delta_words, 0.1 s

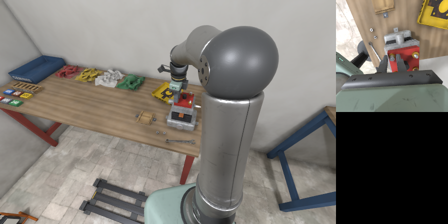R 47 461 505, 0 100 0, 37 0 93, 24. Head -10 48. Camera 680, 0 75 66, 100 0 0

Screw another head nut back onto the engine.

R up 4 tipaway 0 E499500
